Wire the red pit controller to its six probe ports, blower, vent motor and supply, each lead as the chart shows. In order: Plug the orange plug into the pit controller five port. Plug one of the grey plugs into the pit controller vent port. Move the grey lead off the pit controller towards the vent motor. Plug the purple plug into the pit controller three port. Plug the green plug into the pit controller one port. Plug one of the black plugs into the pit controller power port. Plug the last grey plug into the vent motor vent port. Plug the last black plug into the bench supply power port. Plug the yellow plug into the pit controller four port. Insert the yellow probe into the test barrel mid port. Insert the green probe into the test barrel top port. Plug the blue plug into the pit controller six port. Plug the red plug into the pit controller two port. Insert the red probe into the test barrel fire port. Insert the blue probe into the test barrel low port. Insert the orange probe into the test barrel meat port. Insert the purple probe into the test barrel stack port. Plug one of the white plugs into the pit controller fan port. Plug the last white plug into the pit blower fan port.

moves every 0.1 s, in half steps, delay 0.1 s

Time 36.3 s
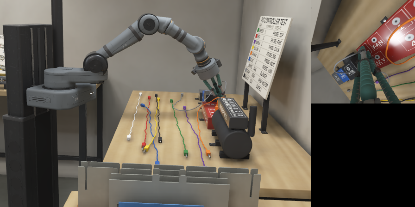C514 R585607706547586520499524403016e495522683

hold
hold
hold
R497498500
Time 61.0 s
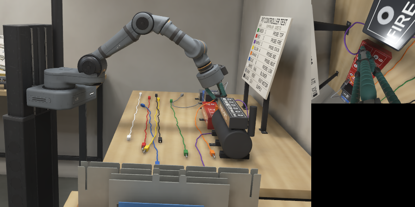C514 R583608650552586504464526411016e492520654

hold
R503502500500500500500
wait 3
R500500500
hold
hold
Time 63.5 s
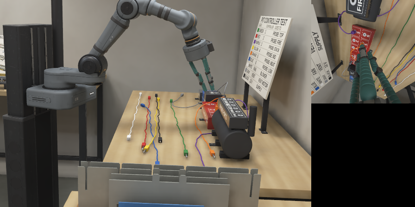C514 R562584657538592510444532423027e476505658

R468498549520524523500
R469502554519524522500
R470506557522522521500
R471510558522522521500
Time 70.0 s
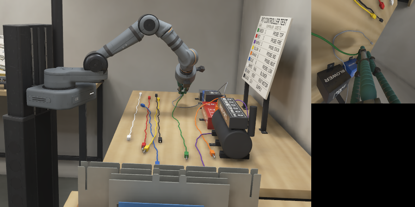C514 R542607748498569572409469527016e495522687

R530486457468484493500
R525486454468482493500
R522486451468482493500
R518488449467482490500
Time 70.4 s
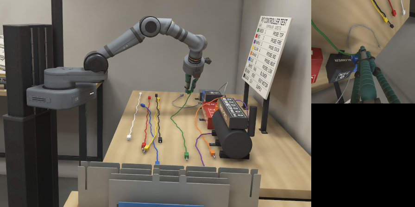C514 R549604738495585552404481521016e497525689

R515488446467482490500
R510488447467482490500
R508488446468482489500
R505488446468484486500
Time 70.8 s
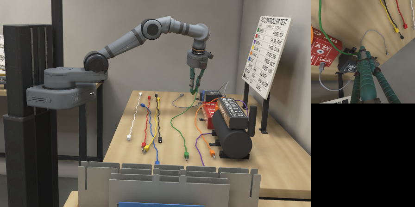C514 R553601726497596529401493511016e498527692

R505488444468484486500
R505486444468484486500
R508486443468484486500
R511486446468486483500
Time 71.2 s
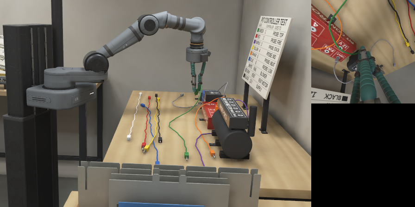C514 R555598714506600506400506499016e494522694

R514486445468488483500
R518486446466488485500
R524486445466486485500
R533486442466486485500
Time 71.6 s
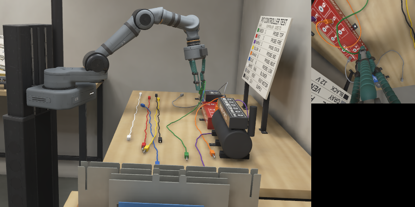C514 R558594702519597483402517486016e489517696

R544486438470488487500
R562490434477490490500
R579498432483494492500
R576512442491498496500
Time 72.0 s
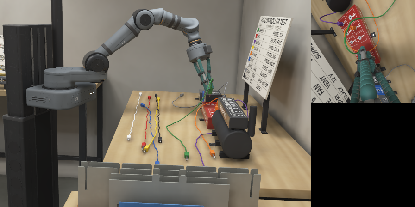C514 R569591688531589466406522473016e490519696

R564522458
R545528474
R529530484
R517526490
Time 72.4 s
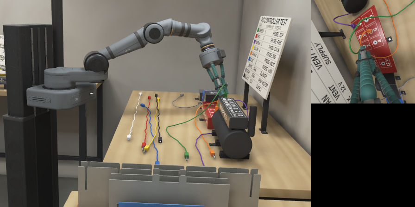C514 R582596679532587462407522471016e501533693

R508518496
R503508500
hold
hold
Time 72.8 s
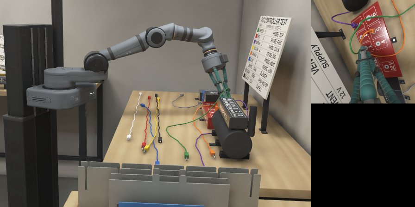C514 R585600677533587462407522471016e503536693

R500490500500494500500
R500478500500488500500
R498472499502480501500
R498468499502472501500
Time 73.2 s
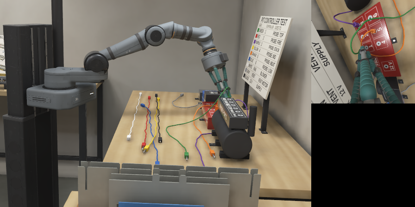C514 R585598677534587464408522467016e502533692

R498462499500472500500
R497456500500478500500
R497462500
R500472500
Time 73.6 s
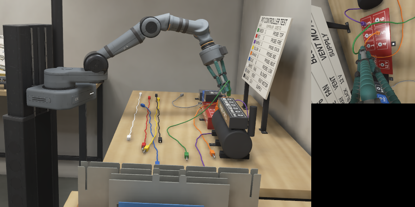C514 R585589677541587471417522450016e497524687

R502484501500500500500
hold
hold
hold
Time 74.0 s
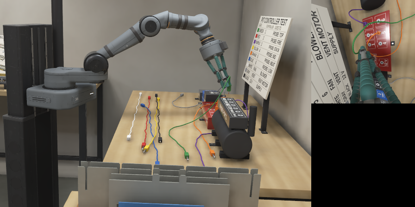C514 R584585677541587472417522449016e496524687

hold
R508508499
R516518499
R518528499
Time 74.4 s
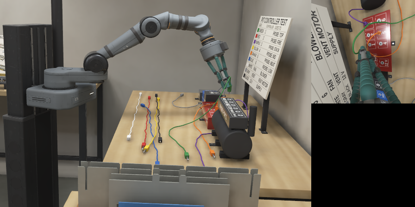C514 R585587677541587472417522449016e497525687

R517534498
R511536498
R506538499
R500536503
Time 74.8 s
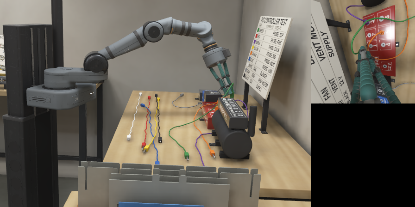C514 R588594677541587472417522449016e500530687

R496532502
R489520502
R484510501
R484504501
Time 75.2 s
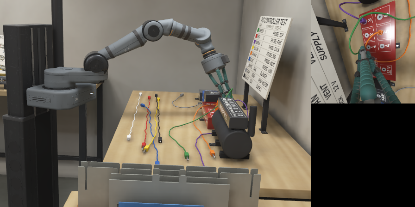C514 R587600677541587472417522449016e500529687

R486502499
R490500500
R496500499
hold
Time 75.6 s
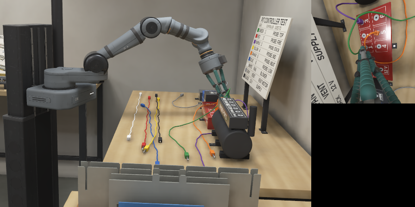C514 R585601677541587472417522449016e497525687

hold
hold
R500504497
R500508497
R500510497
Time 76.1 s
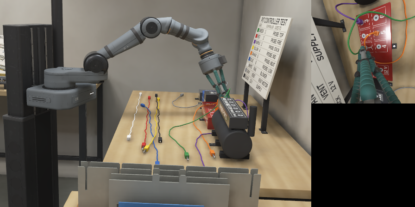C514 R584601677541587472417522449016e497525687

R500510500
R500510500
R500510500
R500510500
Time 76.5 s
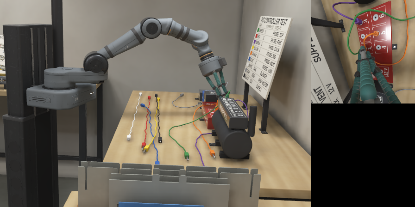C514 R584604677541587472417522449016e498526686

R500510500
R500510500
R500514500
R500516500
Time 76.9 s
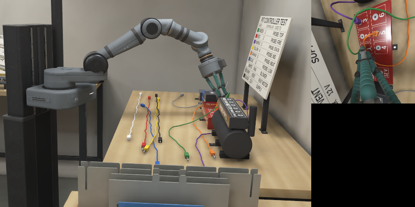C514 R584605677541587472417523449016e498526687

R500518500
R500518500
R500522500
R500526500
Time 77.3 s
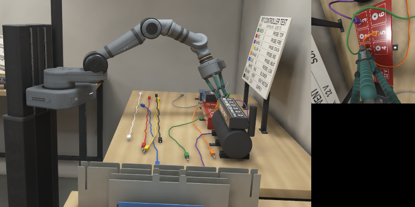C514 R584606677542586471417523449016e498526687

R500528500
R500532500
R500534500
R498534499
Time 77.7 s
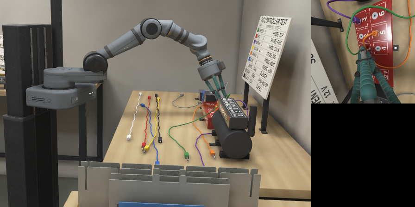C514 R584608677543586471418524449016e498527687

R498538499
R506506499499500502500
R503506500501500506500
hold
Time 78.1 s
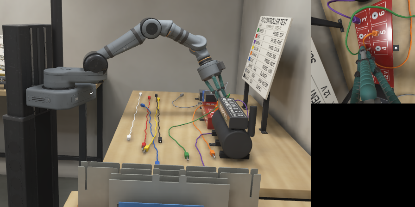C514 R585608677542586471417523449016e498527687

hold
hold
hold
R503502500500500500500
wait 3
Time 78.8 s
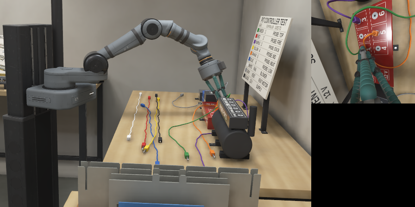C514 R585608677542586471417523449016e498527687

R500500500
hold
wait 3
R500500500500500500511
hold
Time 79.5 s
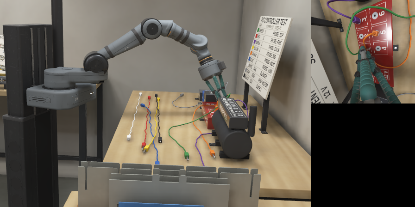C514 R585608677542586471417523449016e498526687

hold
hold
R500502500
hold
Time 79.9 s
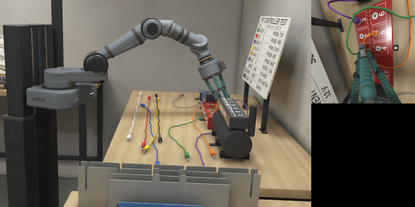C514 R585607677542586471417523449027e498526687

R496496502502500501500
R485482504500500503500
R469464502
R453446500
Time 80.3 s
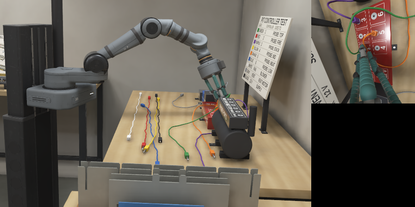C514 R583606677541587471417522449027e497525687

R437440488499498504500
R424444475497492510500
R422454467494486515500
R430468467489480522500
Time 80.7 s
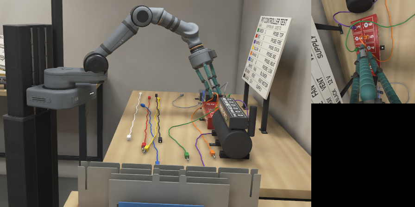C514 R570594675540587472418520446027e485512684

R441480468485478526500
R452488471487478528500
R458494473487478528500
R462496474485476526500
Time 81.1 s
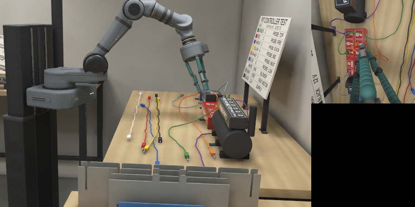C514 R557588668530590469427501432027e478506680

R464498475485476526500
R463502472487476528500
R464504471487478528500
R466506472486478525500
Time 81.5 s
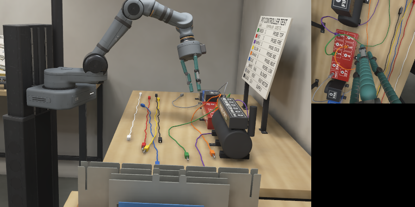C514 R548588661517591463445477419027e479506678

R468506473486476525500
R466508472486476525500
R467510470485478526500
R469512472485478526500
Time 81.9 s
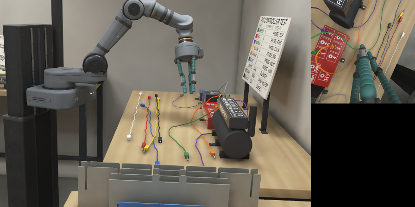C514 R541589655508590457464462415027e479506678

R470514473486476525500
R470514470488476526500
R471514468488478526500
R473516470486478525500
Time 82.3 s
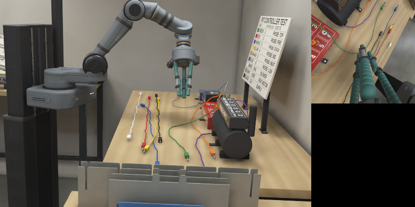C514 R534592649500585448489448415027e480507678

R473516472486476525500
R473516472486476525500
R474516471488476523500
R477516470489476524500
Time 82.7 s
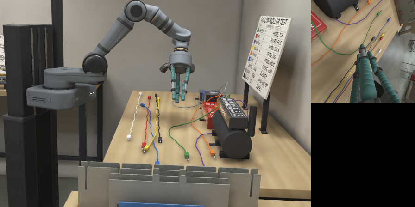C514 R528595642495579439514440421027e481508678

R477516470488476526500
R476516472486476525500
R479516474488476523500
R479514474488476523500
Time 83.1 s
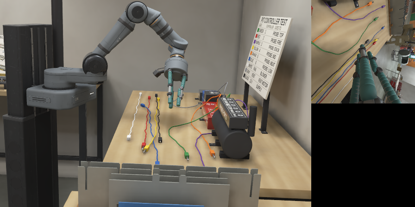C514 R523599635493571430540438433027e483509678

R479514474486476525500
R482514474488476526500
R484512475489476524500
R482512477488476523500
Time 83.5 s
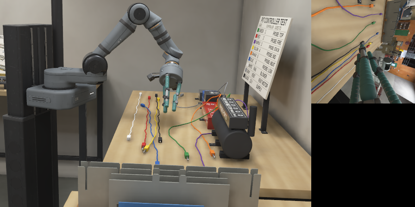C514 R519602629494563422563442448027e485511678

R481512476486476525500
R479514472486476525500
R477520468489478522500
R473526462492484517500
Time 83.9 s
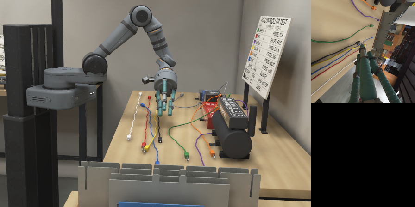C514 R515605623499554416581451468027e487514679

R474532465494490511500
R484536475
R492534487
R495526494
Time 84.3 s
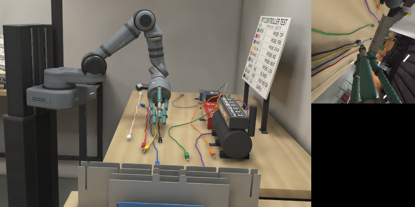C514 R510612616502550413588457478027e491518676

R498516499
R500506500
hold
hold
